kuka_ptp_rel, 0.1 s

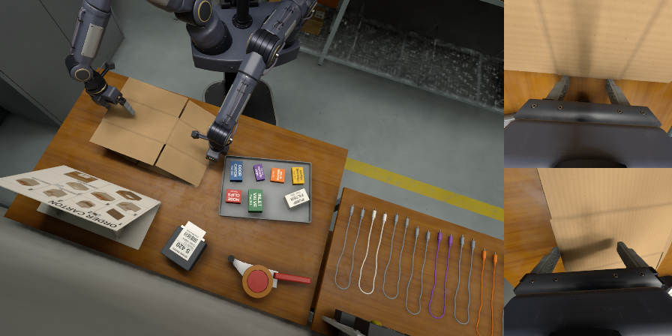R joints 40 28 -21 93 14 51 -37, 330 -536 918, 12 20 -97, 48 84 24, 110. L joints -38 90 -12 42 3 60 96, 527 -190 813, -6 -11 -99, -87 49 0, 70. Torso joints 563. Base. Camera 978 -177 1937, -31 11 -94, 15 99 6

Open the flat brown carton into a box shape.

R: PTP_REL {A1 -3.26, A2 -1.99, A3 -0.80, A4 1.17, A5 -2.28, A6 0.14, A7 3.73}
L: PTP_REL {A1 0.07, A2 -0.07, A3 0.00, A4 0.21, A5 -0.01, A6 -0.14, A7 -0.08}
L: GRIP(70.0)
